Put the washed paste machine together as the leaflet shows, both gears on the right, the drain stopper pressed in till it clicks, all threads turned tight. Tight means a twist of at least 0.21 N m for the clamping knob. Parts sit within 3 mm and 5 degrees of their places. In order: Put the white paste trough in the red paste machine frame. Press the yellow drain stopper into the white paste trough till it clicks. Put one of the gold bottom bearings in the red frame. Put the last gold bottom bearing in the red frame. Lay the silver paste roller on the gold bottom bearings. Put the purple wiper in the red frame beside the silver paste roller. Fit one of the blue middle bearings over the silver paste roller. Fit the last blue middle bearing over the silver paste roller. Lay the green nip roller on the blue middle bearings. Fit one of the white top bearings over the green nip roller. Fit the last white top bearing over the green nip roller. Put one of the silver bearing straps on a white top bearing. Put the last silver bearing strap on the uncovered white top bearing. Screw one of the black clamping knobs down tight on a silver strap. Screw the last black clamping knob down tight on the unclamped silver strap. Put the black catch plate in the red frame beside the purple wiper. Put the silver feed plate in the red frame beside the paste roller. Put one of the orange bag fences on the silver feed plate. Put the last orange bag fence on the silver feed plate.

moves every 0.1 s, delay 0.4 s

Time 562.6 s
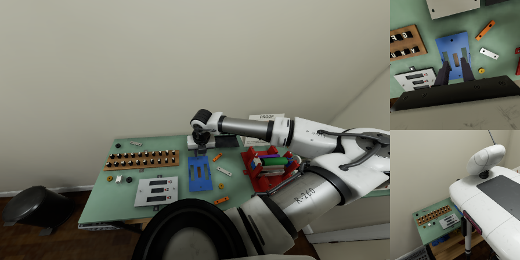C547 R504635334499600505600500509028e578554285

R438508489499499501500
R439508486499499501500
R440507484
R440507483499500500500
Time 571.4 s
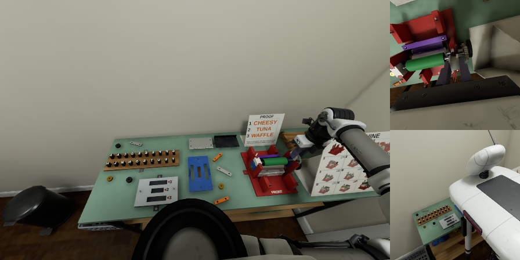C547 R616631329500600499600500508021e589565243

R500506500
R499506500
R499505500
R499505500
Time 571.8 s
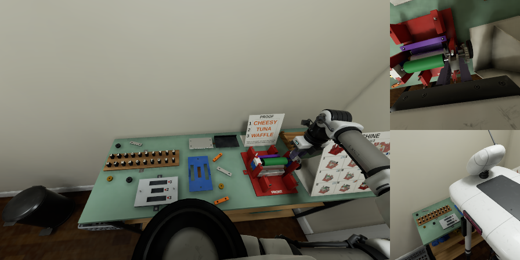C547 R616633329500600500600500508021e589566243

R499505500
R499506500
R499506500
R499505500
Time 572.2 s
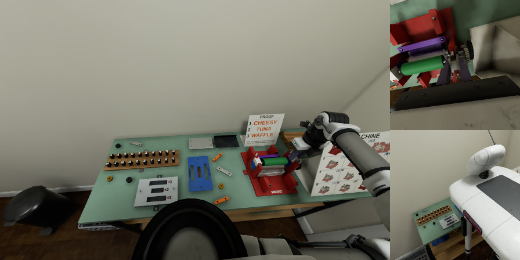C547 R616635329501600500600499508021e589567243

hold
hold
R500500500500500500500
hold
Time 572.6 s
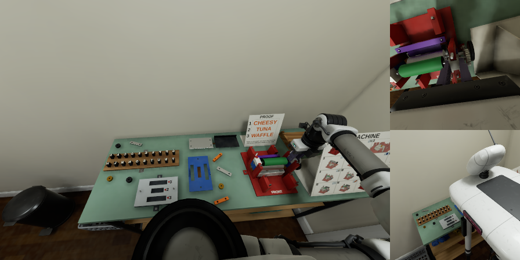C547 R616637329500600500600500508021e589568244

hold
hold
R500500500500500500510
R500500500500500500506
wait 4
R500498500
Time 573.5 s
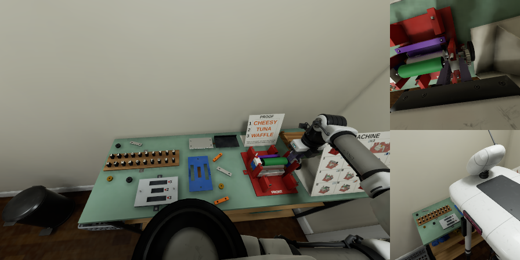C547 R616637329500600500600500507021e589569243

R499490500
R496481501
R487473502500499501500
R474472505499498501500
R458478508499496500500
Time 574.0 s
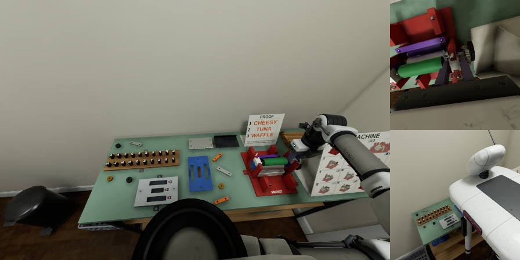C547 R616637329500600500600500507027e589568243

R444488510500494500500
R438497511500491500500
R438503511500490500500
R438506512500489501500
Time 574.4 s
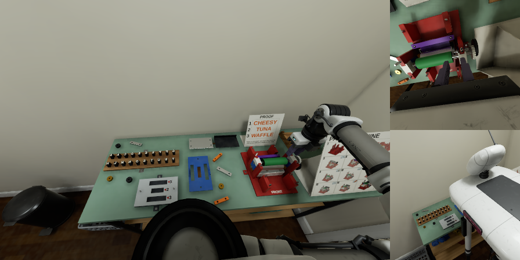C547 R609626330500600499600500509027e588563243

R438508511500488501500
R437508512500487501500
R438508511500487500500
R438508511500488500500
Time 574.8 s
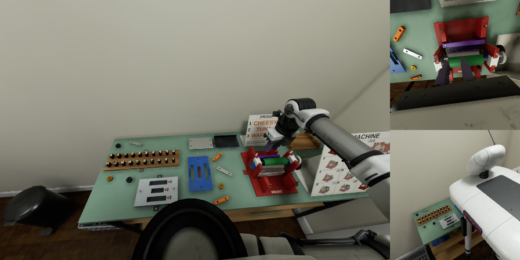C547 R583625335501600499598499522027e588559245

R438509511500488501500
R438509511500488501500e495506538
R438508512500488501500e492508543
R438508512500488500500
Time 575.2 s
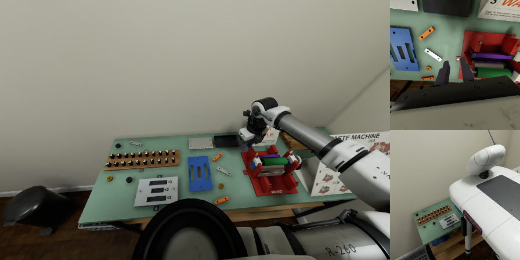C547 R558628340501600500592499539027e587559254

R438508511500487500500
R438508511500487501500
R438508511500488501500
R438508512501488500500
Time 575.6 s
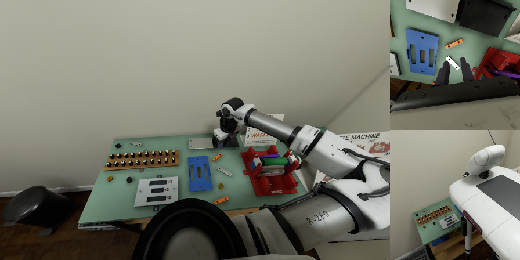C547 R532632344500600499584500555027e585561270

R438508512501488500500
R438508511500488501500
R438508511500488501500
R438508511500487500500
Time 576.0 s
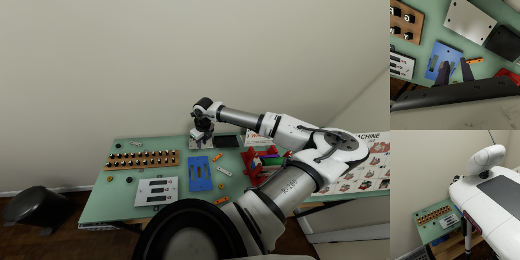C547 R506635349500600499573500569027e577563291

R438508511500487500500
R438507512501488501500
R438507512501488501500
R438508511500488500500e448513528
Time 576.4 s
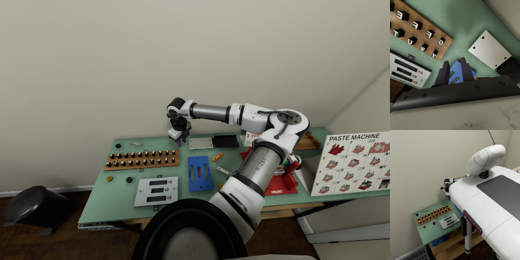C547 R480639354500600499560500580027e562565311

R438508511500488500500
R438508511501489501500
R439507511501490501500
R441507511500492500500
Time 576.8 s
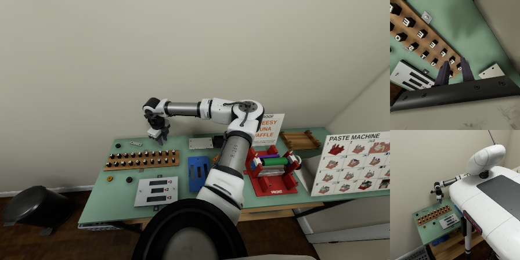C547 R455642359500600500544500590027e541568327

R445507510500494500500
R453506509
R463505507501498501500
R477506505
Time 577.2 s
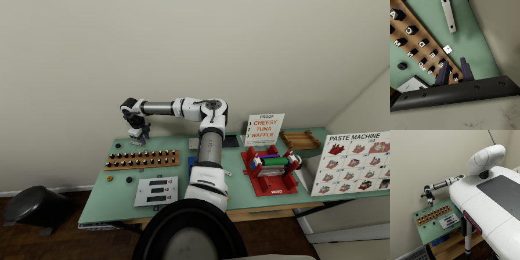C547 R429645363500600500530500595027e517573336

R489508503
R497506502
hold
R500500500
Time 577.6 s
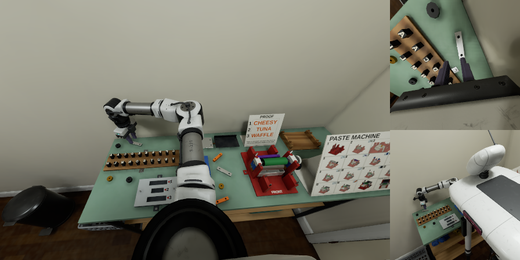C547 R411648367500600499525500597027e496576338

hold
R500500500500500500536
R501503501501501500500
R502507501
R503511501502501499500
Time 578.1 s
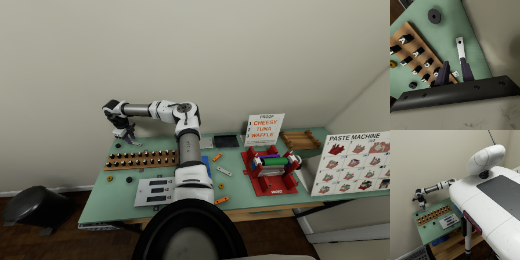C547 R409650367500600500525500597027e493577337

R503513500503501499500
R501514500503501499500
R501515501503501499500
R501514501503501499500
R500513501
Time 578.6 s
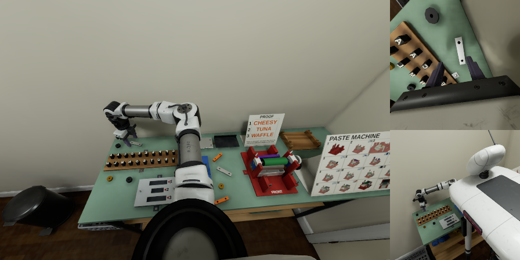C547 R410652368501600501526498597061e494578337

R500511500501501500500
R500510500
R500508500
R500506500
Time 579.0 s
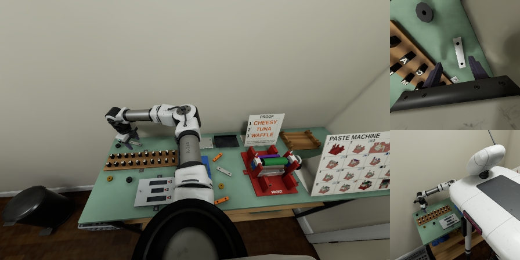C547 R411658368502600506527494596063e493580337

hold
hold
hold
hold
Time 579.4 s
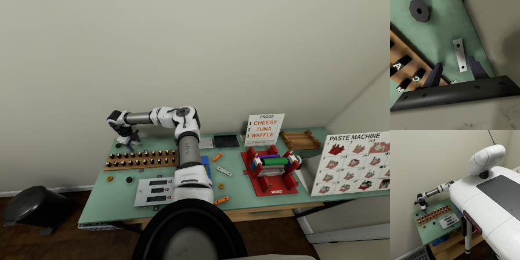C547 R411662368502600507528493596063e493582337

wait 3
R501500500500500500460
R501500500500500500460
R500500500500500500460
R500500500500500500460
R500500500500500500464
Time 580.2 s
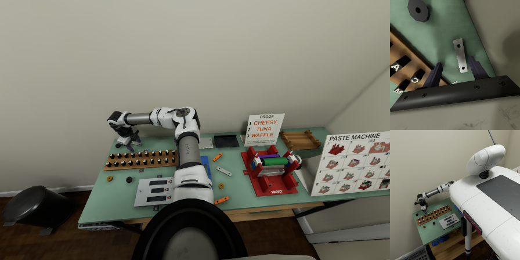C547 R411663368502600507528493596063e493582337

hold
hold
hold
R500498500
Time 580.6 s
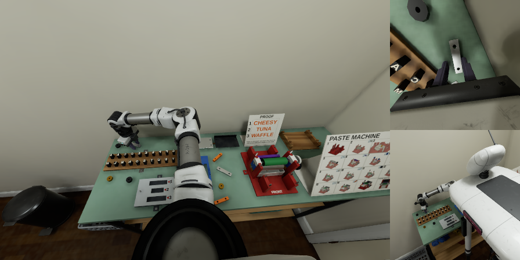C547 R411663368502600507528493596024e493582337

R501489500
R505479499
R518469496500501500500
R533466494500503500500
R547469491500505500500
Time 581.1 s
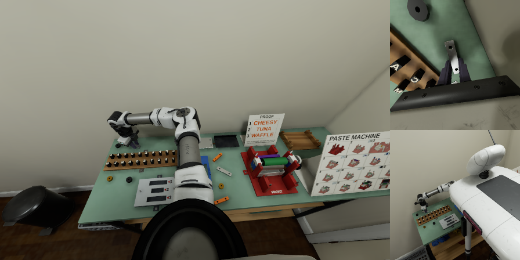C547 R411663368502600507528493596017e493582337

R555476489499507500500
R560483488499509500500
R562487488498511500500
R562490488498512500500e557491481
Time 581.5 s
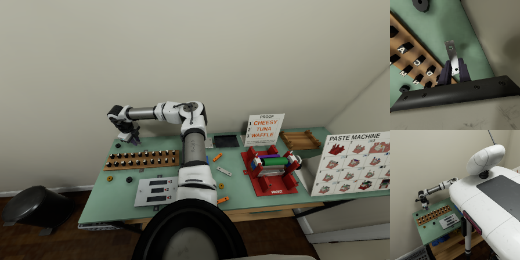C547 R418652366502600507530492595017e501575338

R562491488499512500500e556494477
R563491488499512500500
R563491488499512500500
R562491488499512500500
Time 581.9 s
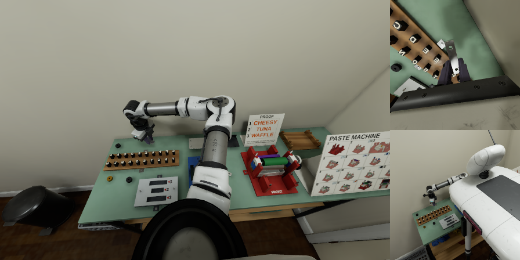C547 R441644362502600506541493591017e525568333

R562491487499512500500
R562491487499512500500
R562491488499512500500
R562491488499512500500
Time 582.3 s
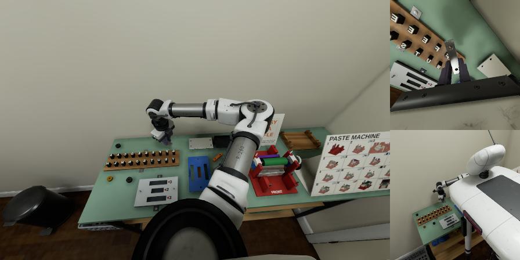C547 R467640356503600505556495583017e548565322

R562491488499512500500
R561491488499512500500
R561490488499511500500
R561491488499511500500e522499448
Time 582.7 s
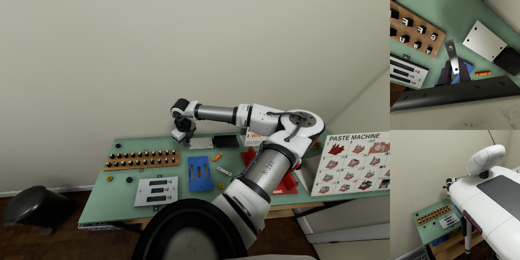C547 R493636351503600504570496572017e567561304

R562491488500512500500
R562491488500512500500
R562490488499512500500
R561491488499512501500
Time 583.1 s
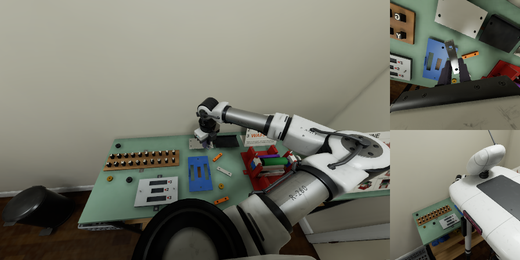C547 R518632346502600502581497559017e580559282

R561491488500512501500
R561491488500512500500
R562490488500512500500
R562491488499512500500
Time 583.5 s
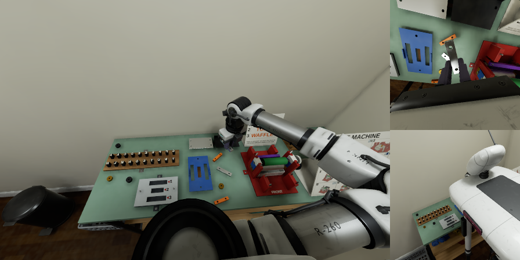C547 R544628341502600501590498544017e586558262

R562491488500511500500
R561491488500510500500
R561492488500510500500
R559495489500508500500
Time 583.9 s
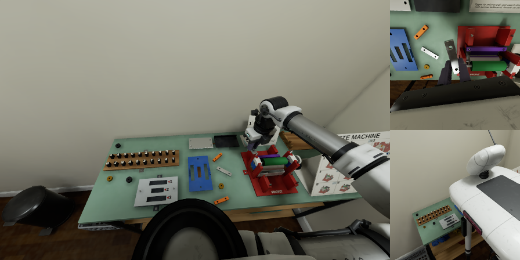C547 R569624336501600501596499528017e587557248

R555499490500505500500
R546504491500503500500
R535508493
R519512497
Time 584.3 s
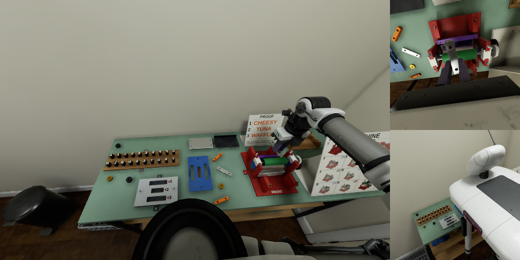C547 R595621330500600500599500513017e587558241

R508513499500500499500
R501509500
hold
hold
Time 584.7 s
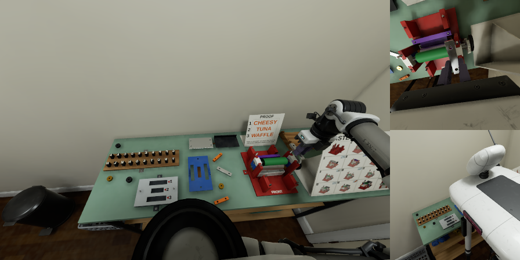C547 R614622326499600500600501508017e587560240

R500500500
R500501500
R499503501
R499505501
